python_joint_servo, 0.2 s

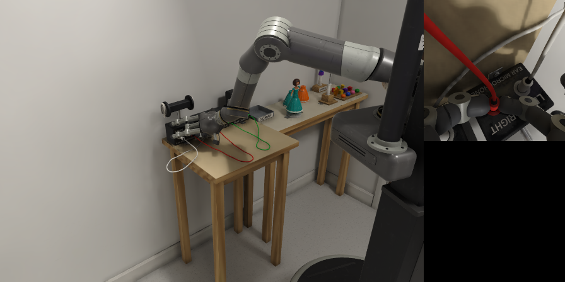R joints -62 69 -32 94 -12 -45 10, 657 496 37, 56 59 -58, -26 80 54, 7, tips 0 -17 156, 30 97 175, 0 14 159, -30 96 176. Torso joints 791. Camera -628 769 703, 85 -24 -47, -29 -96 -4
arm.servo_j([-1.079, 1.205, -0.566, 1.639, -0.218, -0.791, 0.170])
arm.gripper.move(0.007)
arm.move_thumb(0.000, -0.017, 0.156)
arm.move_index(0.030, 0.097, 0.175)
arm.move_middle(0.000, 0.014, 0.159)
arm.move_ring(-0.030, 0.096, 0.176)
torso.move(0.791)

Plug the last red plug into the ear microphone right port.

arm.servo_j([-1.050, 1.219, -0.561, 1.593, -0.264, -0.783, 0.188])
arm.gripper.move(0.000)
arm.move_thumb(0.000, 0.004, 0.144)
arm.move_index(0.030, 0.094, 0.177)
arm.move_middle(0.000, -0.020, 0.135)
arm.move_ring(-0.030, 0.095, 0.176)
